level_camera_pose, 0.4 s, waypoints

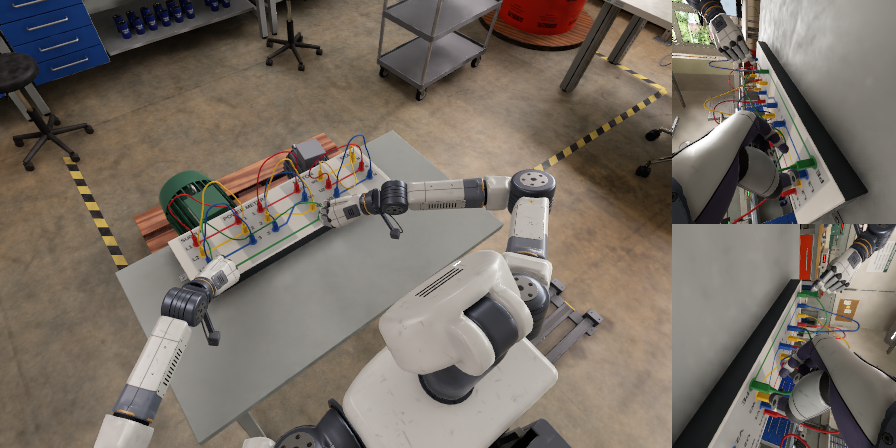R 1 943 722, -46 64 62, -80 0 -60, 13, tips 15 27 124, 15 67 126, 6 43 74, -10 40 66, -21 39 59. L -280 942 518, -41 73 55, -81 -1 -59, 13, tips 15 -27 124, 15 -67 125, 7 -43 74, -10 -40 66, -21 -39 59. Base. Camera 1043, 2 81 59, 100 -2 0
R500736431454564562420500440013t500500500i500500500m500500500r500500500l500500500 L430736380459573555419499441013t500500500i500500500m500500500r500500500l500500500 B500500500

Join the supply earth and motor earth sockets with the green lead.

R515723420454564562420500440013l501500500 L436723362459573555419499441013t500501500l500500499
